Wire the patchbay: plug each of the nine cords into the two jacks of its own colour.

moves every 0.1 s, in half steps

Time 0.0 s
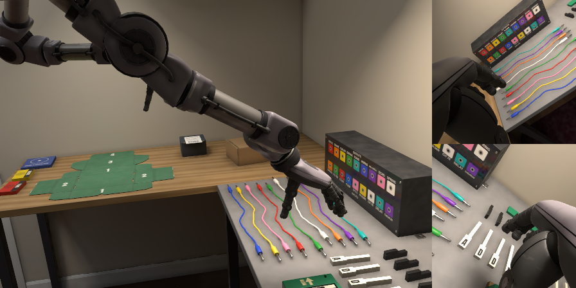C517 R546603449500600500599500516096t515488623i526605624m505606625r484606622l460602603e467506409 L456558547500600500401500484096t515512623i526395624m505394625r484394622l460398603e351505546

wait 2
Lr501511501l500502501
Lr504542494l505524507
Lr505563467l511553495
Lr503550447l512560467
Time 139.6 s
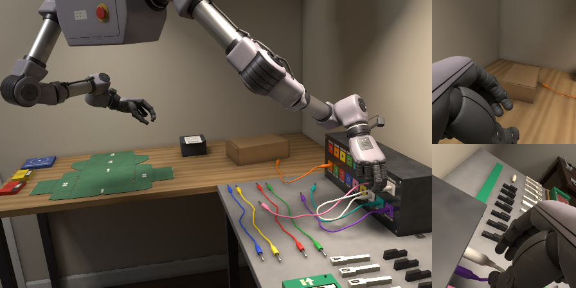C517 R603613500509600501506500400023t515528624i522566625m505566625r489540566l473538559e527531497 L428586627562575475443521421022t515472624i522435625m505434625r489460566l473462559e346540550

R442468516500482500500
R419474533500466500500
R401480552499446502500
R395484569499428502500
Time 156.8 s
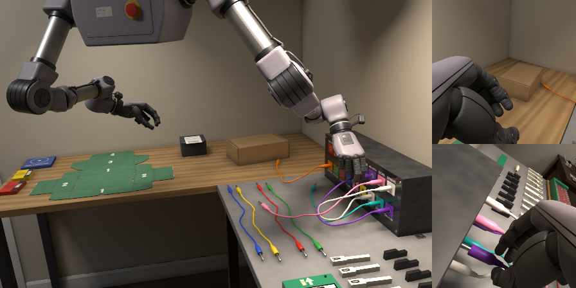C517 R598616523508600500507500400015t514533623i522564625m505562624r488543556l472540551e543539490 L435586606565575486458521412022t515472624i522435625m505434625r489460566l473462559e368540516

Rt501501501i500498500m500497501
Rt500503501i500495500
Rt500504500m500495500
Rt500504500i500495500m500495500
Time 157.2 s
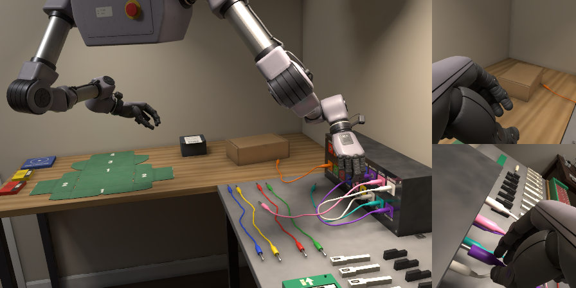C517 R598616523508600500506500400010t515534624i522560625m505559625r489540566l473538560e543539490 L436586606565575486458521412022t515472624i522435625m505434625r489460566l473462559e368540516

Rt500505500i500495500m500495500
Ri500495500m500495500
Rt500499500i500495500m500495500
Ri500500499m500494500
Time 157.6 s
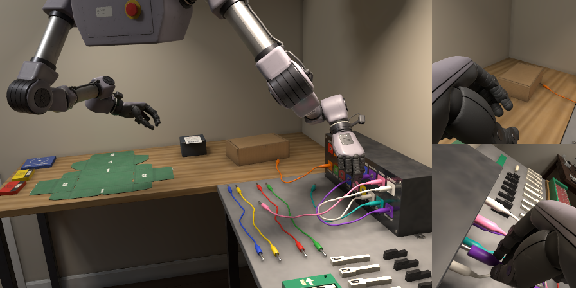C517 R598616523508600500506500400004t515536625i521556626m505554626r489540566l473538560e543539490 L436586606565575486458521412022t515472624i522435625m505434625r489460566l473462559e368540516

Ri500501499m500493499
Rt500504499i500498499m500498498
Rt502518494i499490498m500493495r500500499l500500499
Rt504533486i499483494m500486491r500500497l500500497
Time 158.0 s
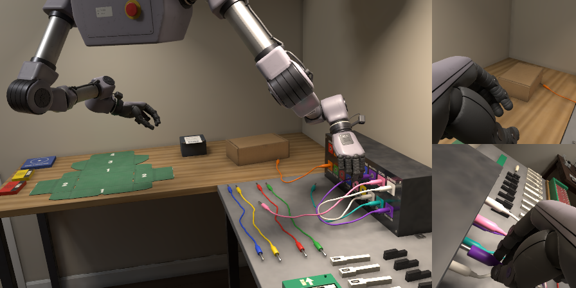C517 R598616523508600500506500400002t515536624i521554625m505552625r489540565l473538559e543539490 L436586606565575486458521412022t515472624i522435625m505434625r489460566l473462559e368540516

Rt505539480i498480491m500481489
Rm500481488r500500497
Rt506538479i498479490r500500497l500500498
Rt507539478m500481488l500500498
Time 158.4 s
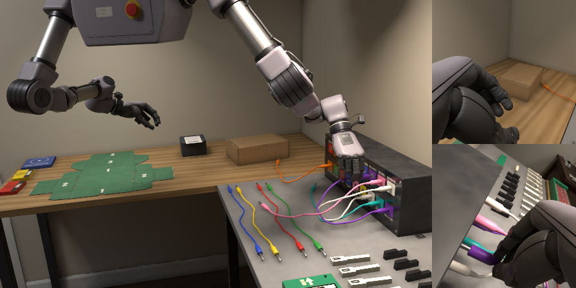C517 R598616523508600500506500400000t514538624i521554626m505551625r489540562l473538556e543539490 L436586606565575486458521412022t515472624i522435625m505434625r489460566l473462559e368540516

Rt507540477i498478489m500480487r500500497l500500498
Ri498477489m500479487r500501497l500500498
R502500501t507541476i498476488l500501498
R510498503t507542475m500478486r500501498l500501498
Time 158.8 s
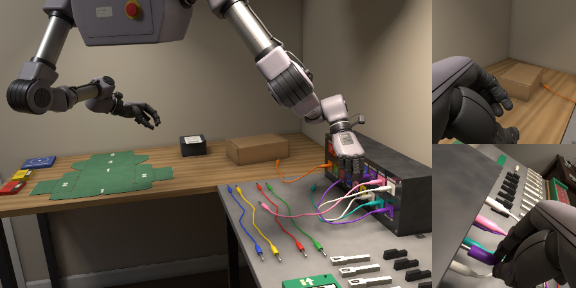C517 R598616523508600500506500400000t514538624i521554626m505551625r488541558l473539553e543539490 L436586606565575486458521412022t515472624i522435625m505434625r489460566l473462559e368540516

R516494504r500501498l500501498
R519492506
R520492505501500498500
R519492506r500501499l500501499
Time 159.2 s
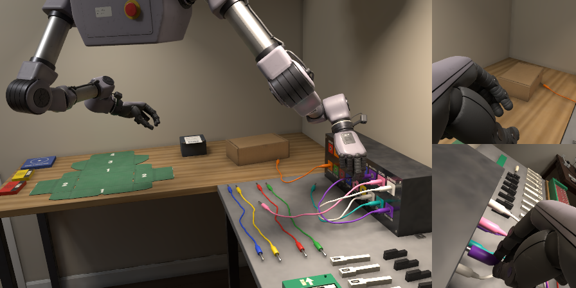C517 R599615523508600500506500400000t514538624i521554626m505551625r488542556l472539552e544538491 L435586606565575486458521412022t515472624i522435625m505434625r489460566l473462559e368540516

R517492507
R514492508
R516494509
R517494507
